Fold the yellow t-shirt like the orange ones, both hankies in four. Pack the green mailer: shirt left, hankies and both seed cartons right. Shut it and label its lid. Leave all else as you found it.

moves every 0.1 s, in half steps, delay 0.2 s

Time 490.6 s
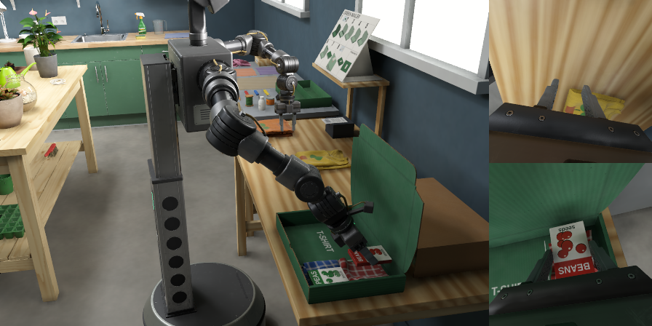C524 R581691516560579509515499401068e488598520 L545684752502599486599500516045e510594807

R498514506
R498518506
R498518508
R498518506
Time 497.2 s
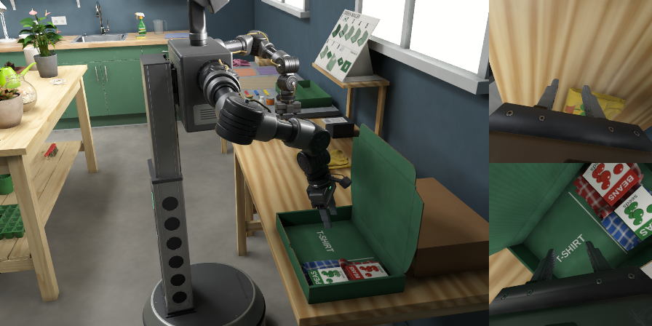C524 R560684556527596502458514410057e497593522 L545684751502599486599500516045e511594806

R484500572504518507500
R484500572502516509500 L501500498
R484498572502516509500 L502500499
R484498572504516507500 L502500499
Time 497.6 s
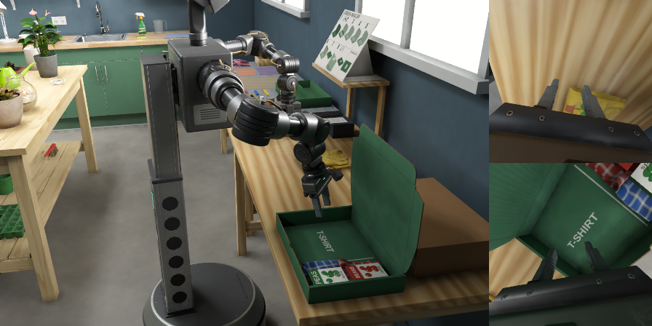C524 R557684569523597502448514416053e505594524 L546684750502599486599500516045e512594806

R486500575504518507500 L501500498
R485500575504518507497 L501500498
R487500575504516507500e582514548 L501500498
R488500573504516507497e584500556 L501500496
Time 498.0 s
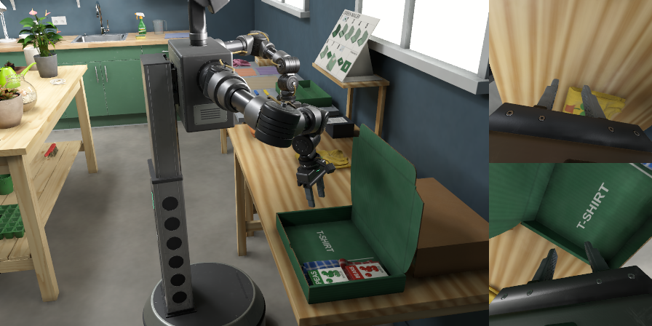C524 R553684586518598502436513424053e524600532 L546684750502599486599500516045e512594806

R490500574502518507500e591490562 L502500494
R492498575503520505500e590482573 L502500492
R492500575501520502500e591480583 L502502492
R494500573501520502500e587472591 L502502492
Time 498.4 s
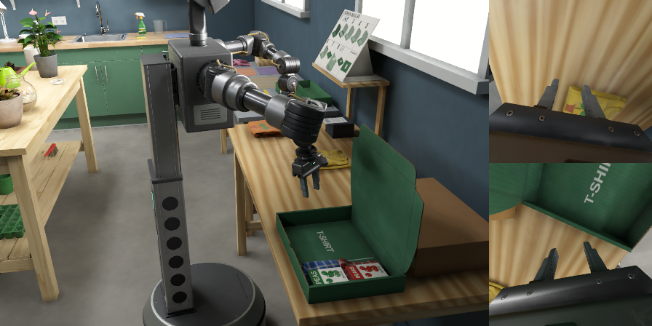C524 R551684601514599502427511433049e542598545 L546684749502599486599500516045e513594805

R494500575503520503500e581464597 L504502493
R496498574503520503497e573462603 L504502493
R496498574501518502500e563464609 L503502490
R498500574501520502496e554476606 L501502490
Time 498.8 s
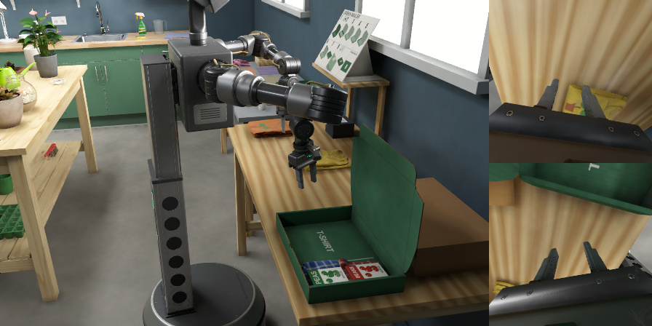C524 R550684617512599502418511444049e559592565 L547685747502599486599500516045e514594804

R499500572503520503500e541486599 L502502492
R501500573504520501500 L503500490
R501504573504520501500 L501504490
R503504573503518503500 L503502490
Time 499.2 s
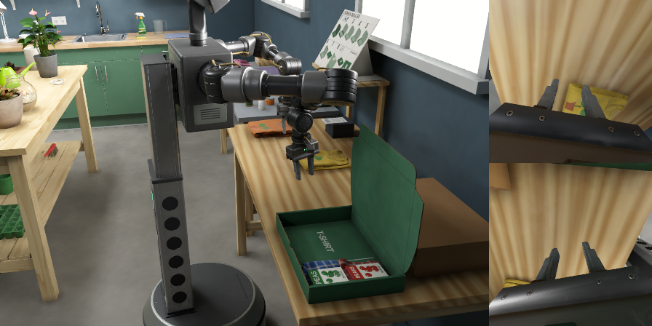C524 R550684632511599501411511457045e568588586 L548685746502599486599500516045e515595802

R504504574503518503500 L502504492
R506504576504516501497 L503504488501500498500
R506506574506510502500 L505506483501500496500
R508508575508506502500 L505508481502500494500
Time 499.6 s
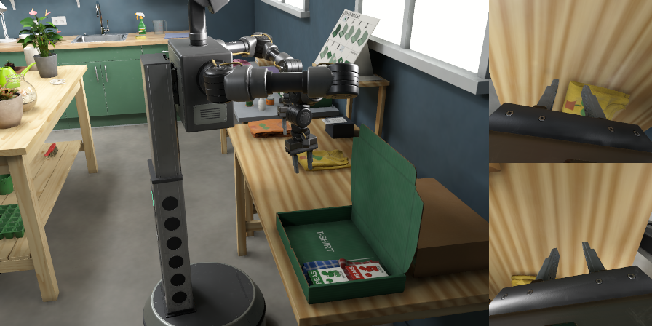C524 R550685647510599502405510470045e572589602 L548686744502599486599500516045e516596801

R511510574508506500500 L504510478500500494500
R513510572508506500500e503508551 L505510481500500494500
R513512572508506500500 L505510483502500494500
R513512572508506500500 L505510483502500494500
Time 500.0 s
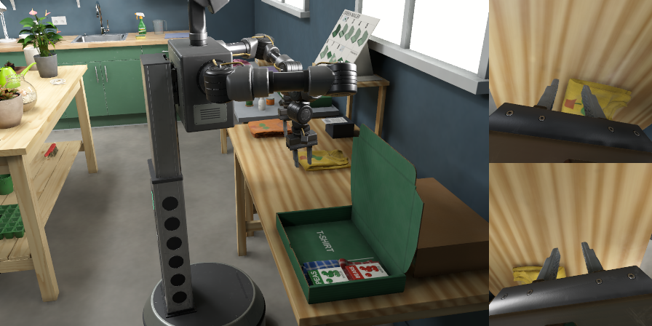C524 R552687661509599505404510475042e573591610 L549687740506599487599496516045e518597799

R513512572508506502500 L503510480502500494500
R514512568508506502500 L503510480
R513510560506504500500 L505510483499500496500
R510508553506504500500 L504508487499500496500
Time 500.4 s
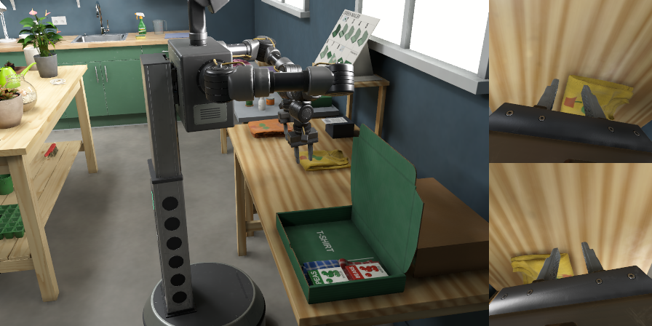C524 R555690678509599511403511480042e572595622 L550690736510599488598492516045e520599795

R508506546506504500500 L503506488501500496500
R507506533 L502504492
R506504524504502499500 L502502492501500498500
R504502516
